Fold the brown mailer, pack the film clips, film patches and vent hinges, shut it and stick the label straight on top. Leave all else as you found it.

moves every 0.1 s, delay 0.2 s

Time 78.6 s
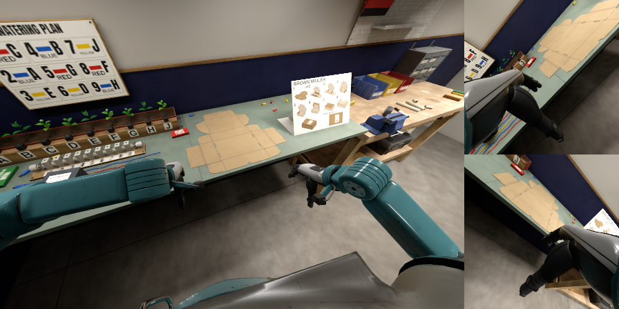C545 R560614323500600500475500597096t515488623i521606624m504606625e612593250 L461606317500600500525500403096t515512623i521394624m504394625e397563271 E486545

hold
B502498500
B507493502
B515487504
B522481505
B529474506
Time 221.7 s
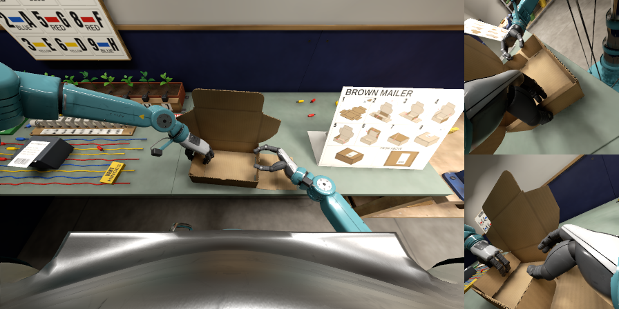C557 R524621324403523508506487599044t519521624i521579625m506580625e592604229 L469629327486599500401486501030t513477624i521433625m504432625e404535301 E500557

Rt483481498m496499500
Rt482480498 Lt502487498i500506499m500504500
Rt481479498 L498502501500501500500t503473492i499515496m500508498
Rt481478497m495500500 L497503501500502500500t505460484i499523491m500513495
R497515493t480478497 L498503501500502500500t505461482i499520491m500511495
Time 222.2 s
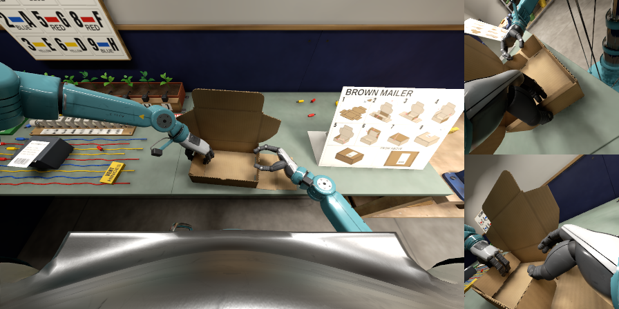C557 R525621324403523508505488599044t518520624i521579625m506579625e593604229 L469630327486599500401486501027t513476624i521435624m504433625e404535300 E500557

Rt480478496m495501500 L501502501500502499500t505465483i500515494m500508497
L500501502500503500500t505473487i500517493m500508498
L499502503500503500500t505473487i499518493m500509498
L497504502t504471486i496519492m500511497
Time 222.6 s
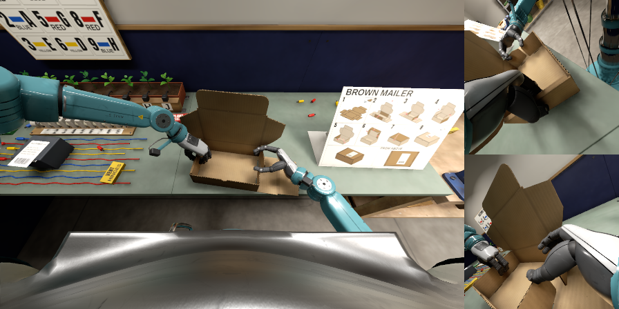C557 R524621324403524508505488599051t515513625i521579625m504578625e593604229 L467630328486599501401486504004t514461621i522444622m504441622e403537300 E500557

Rm496502500 L495505501500502500500t503469485m501511496
Rt483485495 L494506502500503501500i495520490m501511495
Rt483486495 L495507504500502501500
Rt484487495
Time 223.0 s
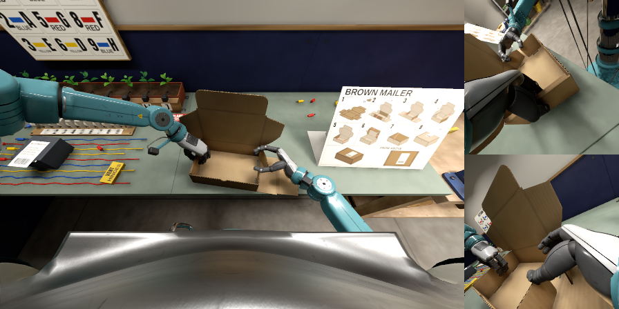C557 R524621324403524508505488599051t515513624i521579625m504579625e593604230 L467630328487599501401487508003t514461621i519443623m504442623e402538300 E500557

Rt483488495
Rt483490496
Rt483485496i500505500m497505500
R499509490499502500500t484479496i500511500m496513500 Lt503471485m500512494
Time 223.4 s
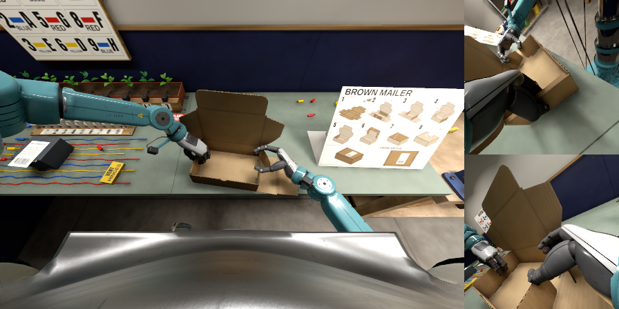C557 R524621324403524508505488599049t515516623i521579625m503580625e593604230 L467630328487599501401487509003t515461622i522443623m505442623e402538300 E500557

R503500483499505500500t485472496i500516500m496521499
R503491484499505498500t486472496i500514500m496524498 L496505502t506469483i498520490m500510496
R500484492499502496500t490477496m497522497 L499504501
R498478499500501495500t496488497m498516497e531481512 L501503500
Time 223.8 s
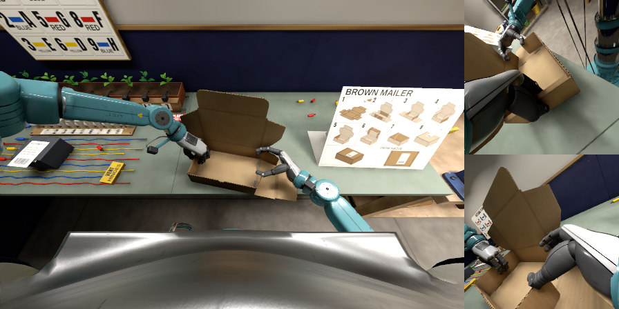C557 R526620319404526512509490599082t508498622i521595626m500595625e598601225 L466630328487599501401487509003t513461622i522445623m504441623e402538300 E500557

R497474501500500495500t506500502m500508498e512492504 L502501499
R494479500504496493500t511506505m501502500e503498504 L501501499500499501500
R489489498510490490500t510508504m502498501e514492521 L500501499500498500500
R486497498515484489500t507506502m505491502e523485534 L499501501500497500500
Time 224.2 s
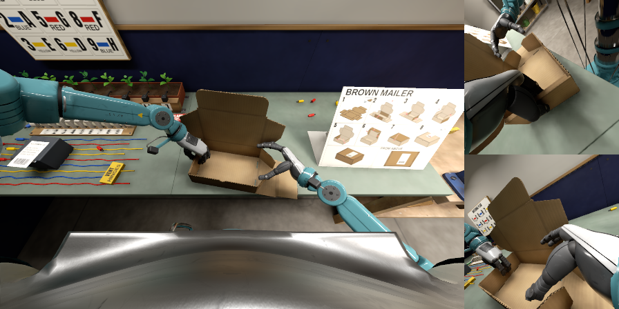C557 R525611318407535511507488599096t508489622i521598626m499610623e605597228 L467630328486599501401486508003t514462622i522444623m504442624e403537300 E500557

R486500499516482489500m504490502 L499501502500496500500
R485500499516482489500t501501500m503492501 L498501502500496500500
R484499497516482488500 L497501501500495500500
R483499497516482488500 L497501502500495501500e497501498
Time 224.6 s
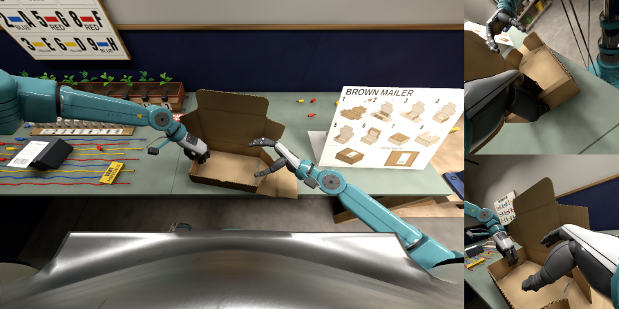C557 R519610317413549498480467592090t515495624i521598626m504600625e611592240 L467630328487599500401487504004t514461622i522445623m504441624e402536299 E500557

R483499497516482489500 L497501502500496501500
R483499498516482489500 L498501502500496500500i498519491m501512495
R484500497516482488500 L498501501500496500500
R484500497516482488500 L498502501500497500500
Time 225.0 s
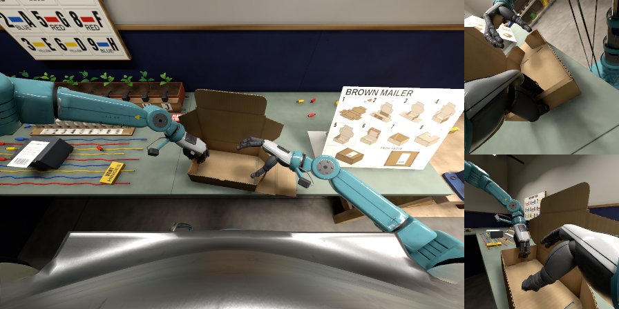C557 R513611316422562490454454576089t515495624i521598626m504599625e609593247 L466630328486599500401486498004t513461622i522445623m504441624e401537299 E500557

R484499497516482489500 L498505501500498500500
R483499497515482489500 L498507501500499499500
R483500497515483488500 L498509501
R481500497516483488500 L497512501500500499500
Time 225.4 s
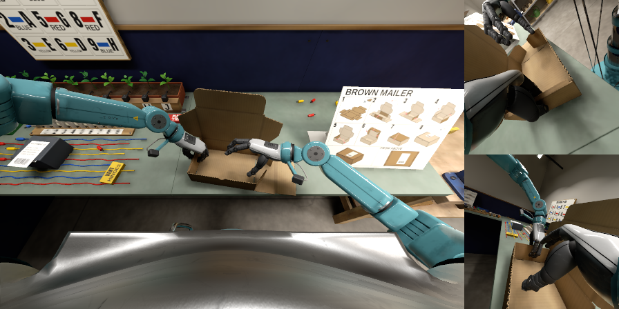C557 R506611314439578488426449545089t515495624i521598626m504599625e604593261 L466630329488599500401488494003t512461622i518445623m505441624e400537298 E500557

R480501497516482489500 L497514500500500499500
R476503499515482489500 L497515500
R468507500514483489500
R460513503511488492500 L496514501
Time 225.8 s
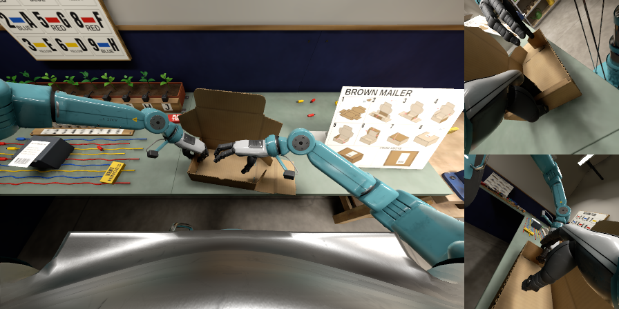C557 R499612313453588494412455516089t515495624i521598626m504599625e599591270 L466631329490599500401490494003t511462622i518446623m505442624e399538298 E500557

R454519507506494496500
R462517507
R481509504
R496502503
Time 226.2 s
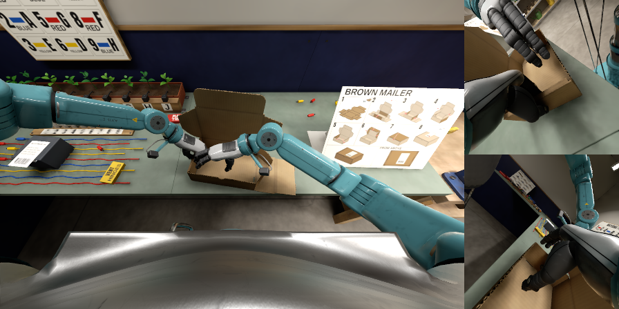C557 R481618314463593499407463497089t515495624i521598626m504599625e581593281 L466631329490600500401490494003t511462622i518446622m505442623e399539298 E500557

hold
hold
hold
hold
R499501503
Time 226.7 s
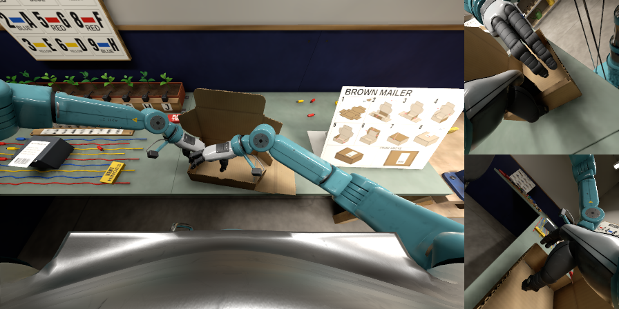C557 R480619314462593500407463497089t515495624i521598626m504599625e580593281 L466631329490600500401490494003t511462622i518446622m505442623e399539298 E500557

hold
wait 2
R495502502500504500500 Lt507473487i502514494m499507497
R491504501500508500500 Lt506479492i502510496m499505498
R490505500500510500500 Lt506484495i501506498m499503499
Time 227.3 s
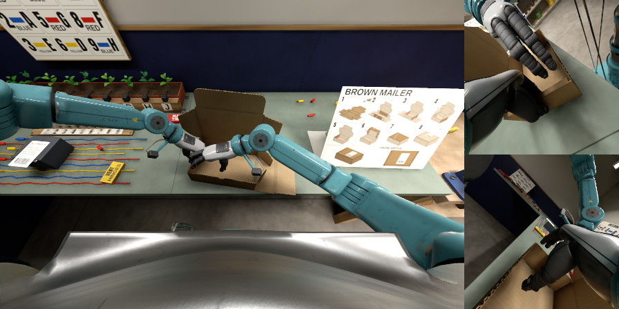C557 R480619315463593500407463498089t515495624i521598626m504599625e579593281 L466631329490600500401490494003t511462622i518446622m505442623e399539298 E500557

R491506500500510500500 Lt505488496i499504499m500503499
R494508501500506500500 Lt504490497i499503499m500502500
R497511500 L497508499499500500500t504492498i500503499
R501511501 Lt503494499
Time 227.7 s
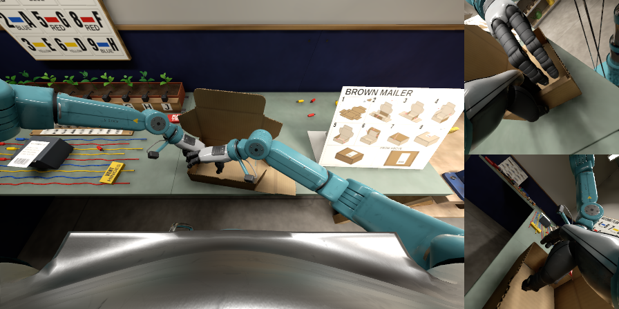C557 R476621314463593505408463510089t515495624i521598626m504599625e578596277 L465632329490599500401490494005t513462622i521445623m504441624e400539298 E500557

R503510500 Lt503495499
R504511500 L498505499500502501500i500503499m500503499
R504513500m500498501 L498506499500505501500t502495498
R505515500i500495501m500496501 L498506499499507500500
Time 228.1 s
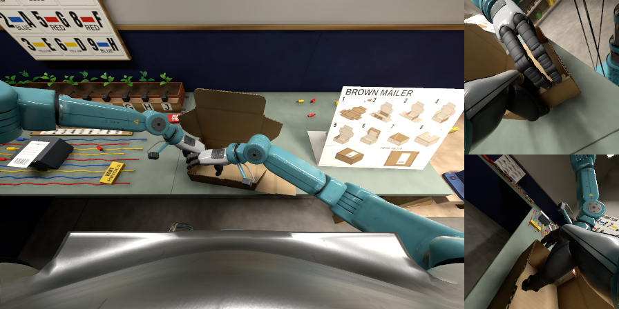C557 R476624314462592505408461511092t515495624i521602625m504601624e578597275 L465633329490600500401490495006t513463623i521444624m504440624e400540298 E500557

R505517499i500493501m500494501 L498506499499507500500t502496498
R505519499i500491502m500492502 L498505499499506501500t501496499
R506521499i500489502m500490502 L498505499500506501500m500502499
Ri500487503m500488502 L498505500500504500500
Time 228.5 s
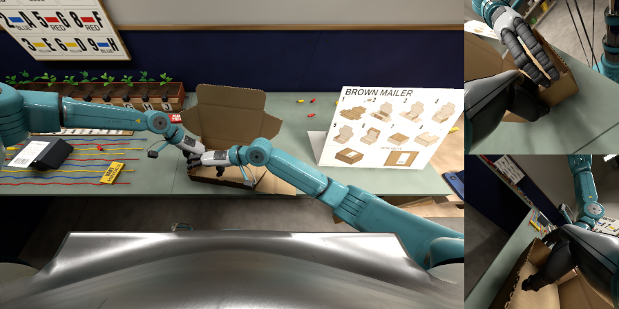C557 R477625314459591506409459510095t515495624i521605623m504605624e579597274 L465634329490600500401490502006t514463622i521443624m504440624e400542298 E500557

Ri500485504m500486503 Lm500501500
R504518500498500493500i500483504m500484503
Ri500481504m500482503
Ri500480504m500481502
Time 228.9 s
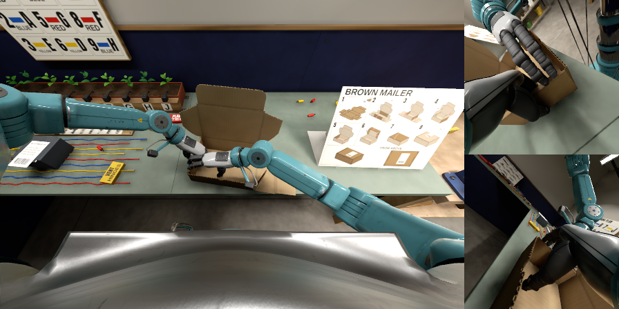C557 R477626314457590507410457510096t515495624i521606623m504606624e580598274 L465634329490599501401490508006t513463623i521443624m504441624e400544298 E500557

Ri500479504m500480502 Lt500497499
Ri500478504m500479502
Ri500478504m500479502 L498502500
Ri500478504m500478502
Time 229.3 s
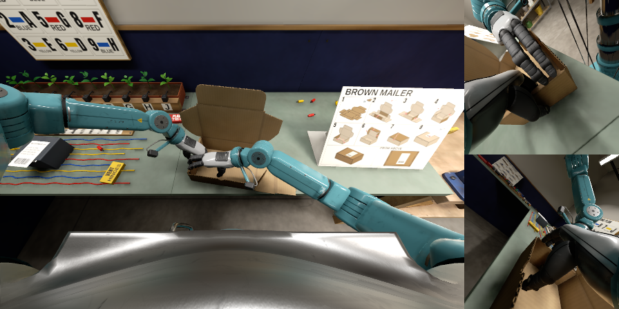C557 R477626314457590507411456510094t515495624i521604624m504604624e580598274 L465635329490599501401490508006t513463623i521443624m504440624e400544298 E500557

Ri500477503m500478501
R505517499t500505501i500486502m500492502 Lt500497499m500502499
R502509500t500511501i500486501m500498501
R499500500t500513500i500485501m500499500
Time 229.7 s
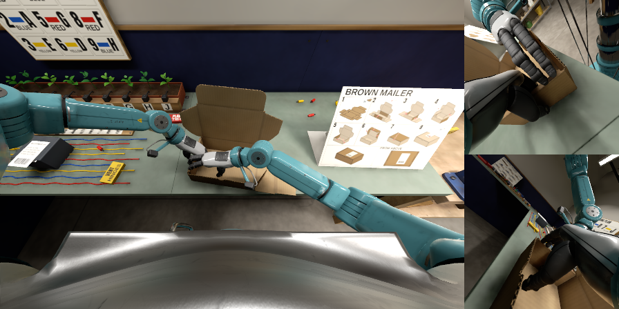C557 R477625314456590507411456510092t515495624i521601625m504602625e580598274 L465634329490600501401490508007t513463622i521443624m504440625e400544298 E500557

R496491501t500510500i500484501m500499500
R499483500t500509500i500485501m501500500
R516474497t500505500i500488500m500501500 L500501500t499496499
R534472492500500498500t500504500i499500500m500497500 L502499500
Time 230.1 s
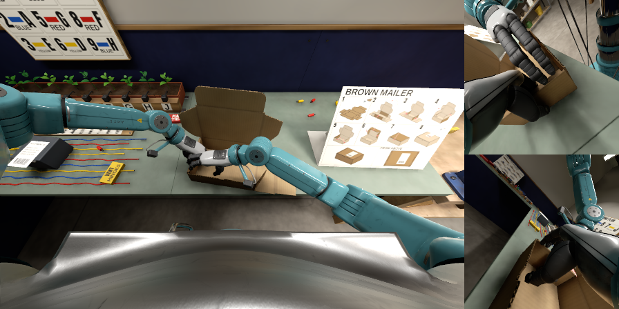C557 R476622314462592505409461511072t515509625i521589625m504602625e579596276 L465634329490599501401490508006t513463623i521443624m504441624e400543297 E500557

R543480483499500496500t500499500i500499500m500499500
R543491475498500494500t500501500i500498500m500495500
R541500469498500492500m500490500
R539507467498500491500m500488500
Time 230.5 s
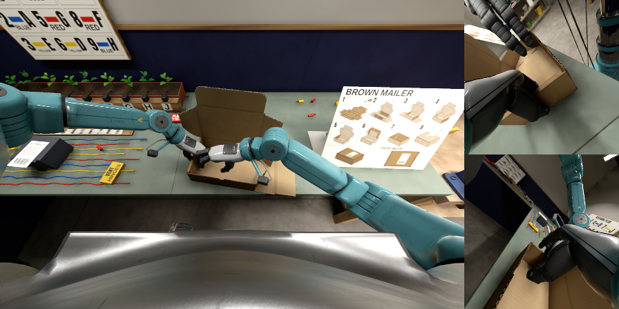C557 R490613309466594505407465512065t515512625i521583626m504601625e593593273 L466634329490599501401490508007t512464623i521443624m504441624e400543298 E500557

R537515468498500490500m500488500 Li500504499
R531524474498499490500m500489500
R517538487498499491500t500502500i500497500m500501500 Lm500502500
R506542500498499493500t500499500i500499500m500501500
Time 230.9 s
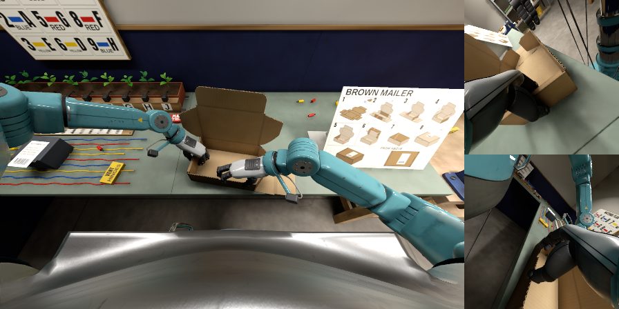C557 R507617296478598504403478513055t515513625i521581625m504587625e606589264 L466634329490599501401490508007t512464623i521443624m504441624e401543298 E500557

R504527507499497496500m500499500 L501501501500498500500t500494499
R507509511500495498500t500503500i500498500m500495500 L501500501500497500500i499505499
R508501512500494500500t500499500i500501500m500499500 L501500500500496500500
R507501512500494500500t500499500m500497500 L501501500500496500500t500493498m500503499
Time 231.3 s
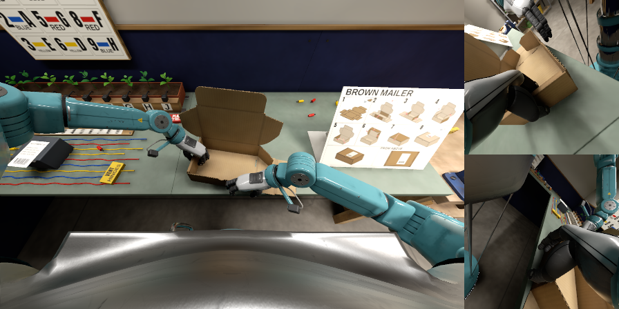C557 R511630296486599501401486510054t515513625i521579625m504585625e606590264 L466634329490599501401490506006t512464623i521444624m504441624e401543298 E500557

R507500512500494500500t500499500m500497500 L501501500500496500500t500492498i500505498
R507500512500494500500 L501501499500496500500
R508500512500495500500m499497500 L501501499500496500500
R513500509500496500500 L501500499499496500500
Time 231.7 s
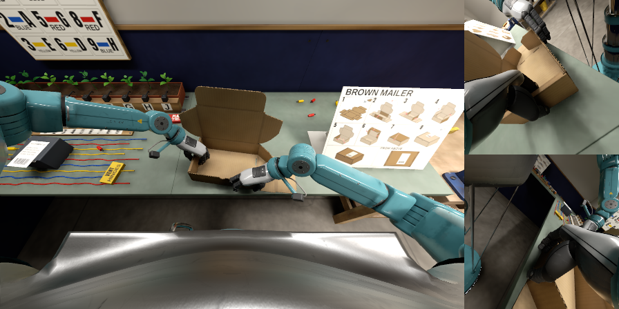C557 R514630301486599500401486500052t515513625i521580625m504581625e606587268 L466634329490599500401490500006t512464624i521444624m504442625e401542298 E500557

R530499500 L501500500
R547498494500500499500
R555498494499503498500m500500499
R552498500499508497500m501501500
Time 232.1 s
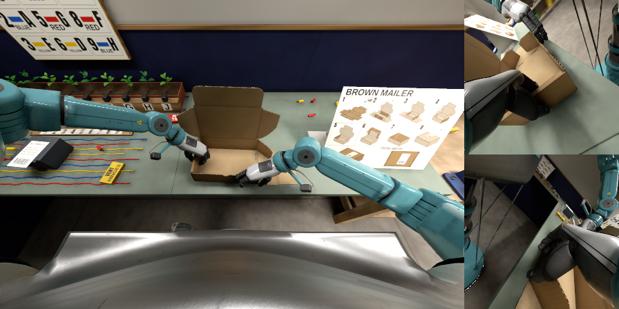C557 R524630302486599500401486496051t515513625i521580625m504579625e614581264 L467634328490599499401490496006t512464624i521444624m504442625e401541298 E500557

R544498507498517496500
R535498512498524496500
R526498514498528496500
R520498514499529495500
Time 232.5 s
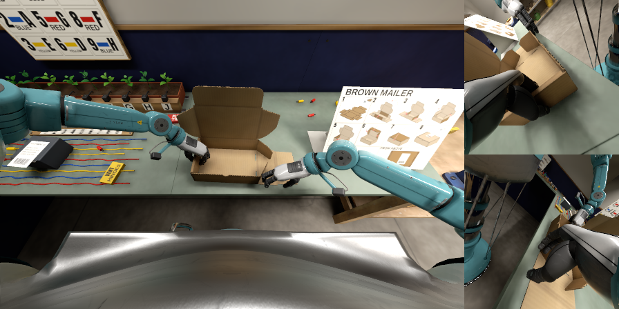C557 R544629304491600500401491514052t515513625i521580625m504580625e626571255 L467634329490599499401490496006t512464624i521444624m504442625e401541298 E500557

R517498515499529495500
R516499516499529496500
R516499517499529495500
R516499519500529494500
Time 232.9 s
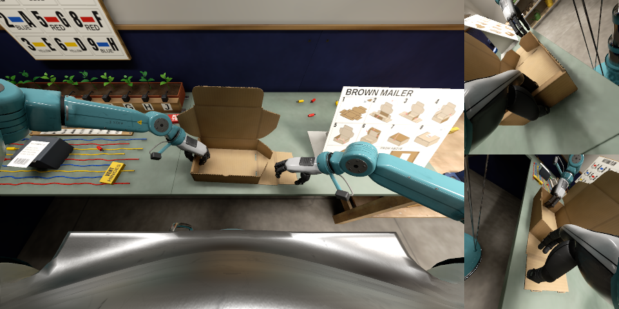C557 R553628310498600500415498553052t515513625i521580625m505580625e628568251 L467634329490599499401490496006t512464624i521444624m504442625e401541298 E500557

R515499521501528493500
R514500523501528492500
R514501524501528491500
R514501525501528490500
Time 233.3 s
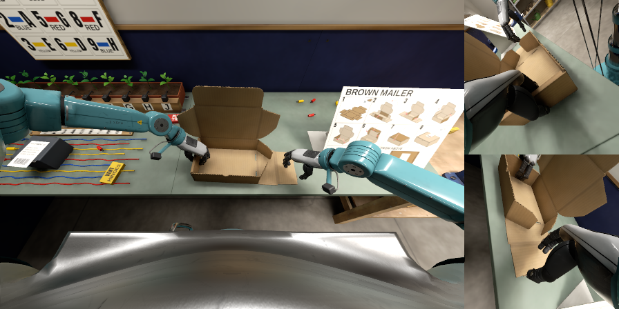C557 R561628318506600499444504583052t515514625i521580625m505580625e625573252 L467634329490599499401490496006t512464624i521444624m504442625e401541298 E500557

R514503524502527488500
R512507520502523484500
R508514512502514478500
R504517505501506476500
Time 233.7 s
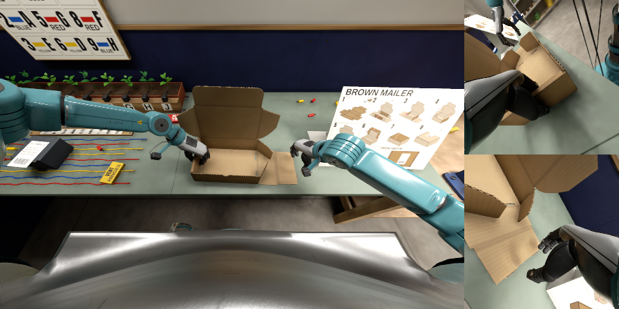C557 R567628328521598496482508598052t515514625i521580625m505580625e615584259 L467634329490599499401490496006t512464624i521444624m504442625e401541298 E500557

R501511501500501485500
R500504500500500494500 L500501500
R500501500
hold
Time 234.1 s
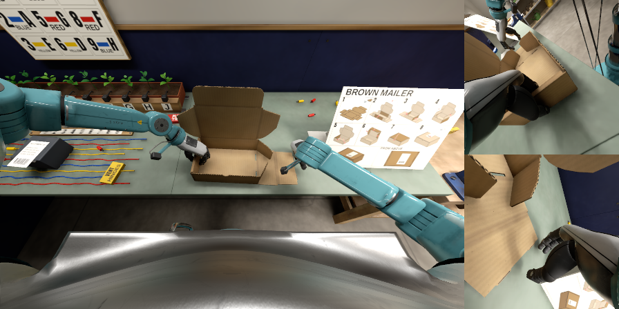C557 R570633330543590495493509599052t515514625i521580625m505580625e608588263 L467634329490599499401490496006t512464624i521444624m504442625e401541298 E500557

R499499498500500502500t500496500i500504500m500504500 Lt500486495i499510496m501505499
R498493493500502507500t500491500i500509500m500510500 Lt502473488i499518492m501509497
R496488488500503512500t500486500i500514500m500514500 Lt505463480i498525487m501513494
R494488487500504514500t500483500i500516500m500517500 Lm500512494
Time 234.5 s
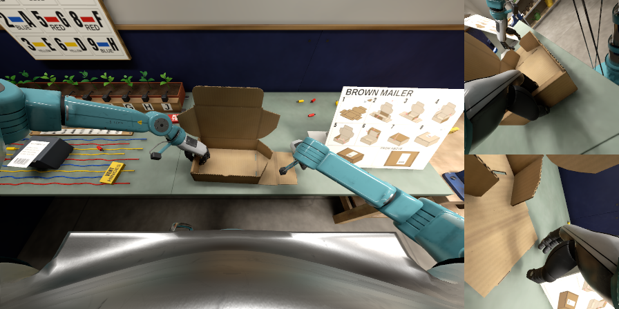C557 R570633330543590495494509599056t515512625i521582625m505582625e609588262 L467634329490599499401490496005t512463624i521445624m504442625e401541298 E500557

R491491490501503514500t500485499i500514500m500515500 Lt505463479m500512494
R487494494501502514500 L500503500
R483497497502501514500 L500505500t506463480i497524487
R481500499502500514500i500501500 L500507500
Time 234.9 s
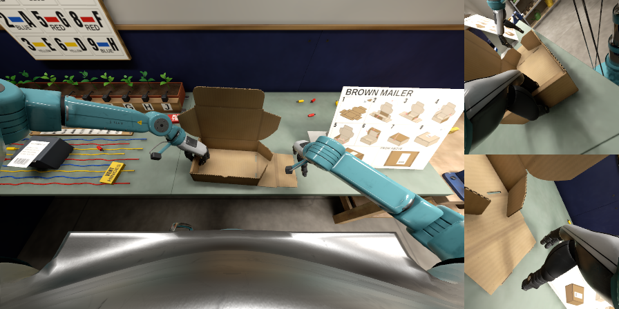C557 R566628325524597494497507600095t515492624i521602625m504602626e612587257 L467634329490599499401490496003t511462623i522446624m505443625e401541298 E500557

R480501501502499515500 L500508500
R480501501502499515500
R480502502503500514500 L499508500t509462479i498522488m500513494
R480502502503500514500e500502493
